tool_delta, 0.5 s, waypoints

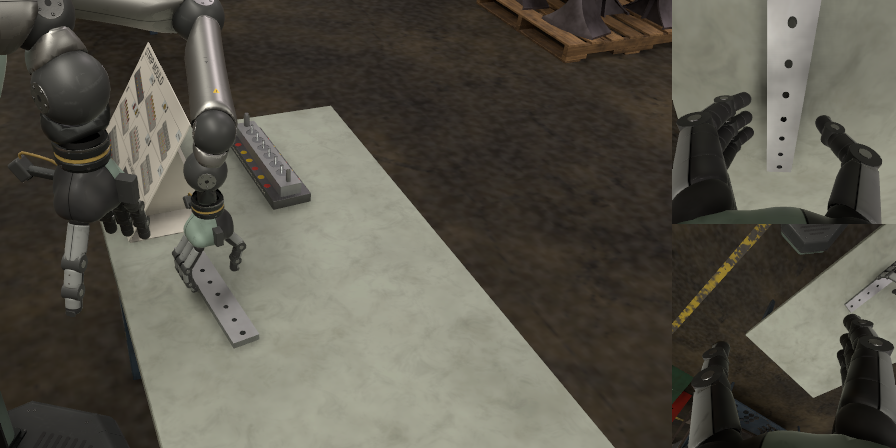R -253 591 686, 0 100 0, 19 0 98, 126, tips 0 -75 145, 23 74 147, 0 74 147, -23 74 147. L -190 950 1087, 0 100 0, 87 0 50, 75, tips 0 47 145, 23 -45 147, 0 -45 146, -23 -45 147. Base. Camera 1008, 3 60 80, 100 -6 0

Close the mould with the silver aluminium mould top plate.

R500500500 L500502542500500500501t500500500i500500500m500500500r500501500 B500500500
